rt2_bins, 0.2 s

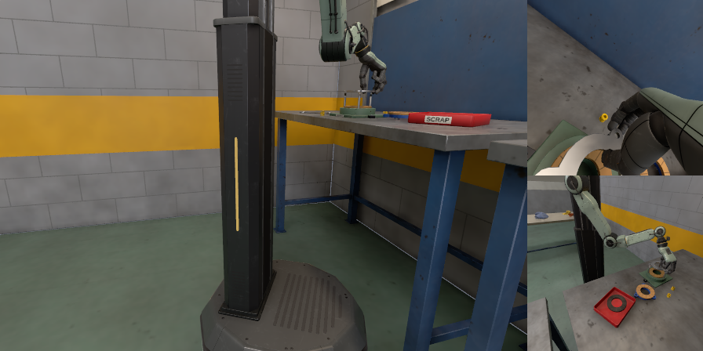R 280 605 981, -3 -2 -100, 89 46 -4, 35, tips 19 30 148, 31 82 149, 8 86 149, -13 51 68. Base. Camera 151 -890 942, -24 94 -26, 97 25 1

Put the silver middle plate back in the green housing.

0 128 128 126 130 129 127 210 128 128 128 128 128 128 128 128 128 128 128 128 128 128 128
